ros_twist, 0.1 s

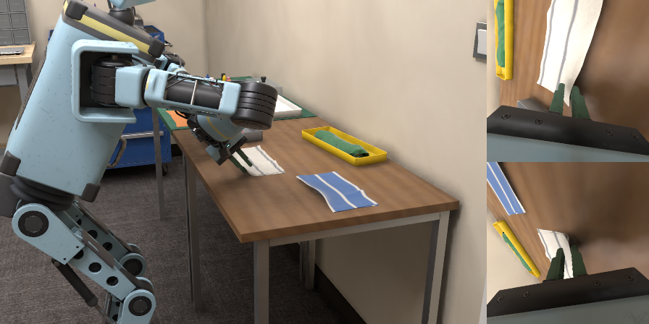R 437 -88 809, 62 14 -77, -78 0 -62, 14. L 440 113 809, 63 -15 -77, -77 0 -63, 14. Base. Camera -32 -1584 1381, 28 90 -34, 95 -30 -1

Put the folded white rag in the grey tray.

right_twist: {linear: {x: -0.036, y: -0.011, z: 0.003}, angular: {x: 0.00, y: 0.00, z: 0.00}}
right_gripper: {position: 0.014}
left_twist: {linear: {x: -0.045, y: 0.007, z: 0.018}, angular: {x: 0.00, y: 0.00, z: 0.00}}
left_gripper: {position: 0.014}
cmd_vel: {linear: {x: 0.000, y: 0.000}, angular: {z: 0.00}}
